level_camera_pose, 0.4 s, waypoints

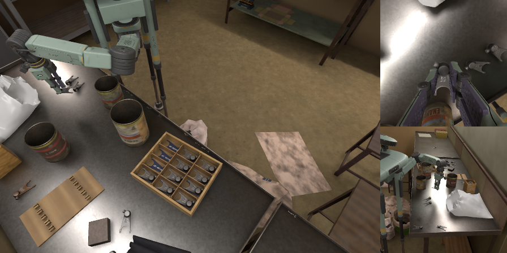R -608 726 723, 3 100 6, -12 -6 99, 20. Base. Camera 840, -1 82 57, 100 1 0
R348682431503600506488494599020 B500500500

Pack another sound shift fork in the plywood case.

R367681405505600503444500583016
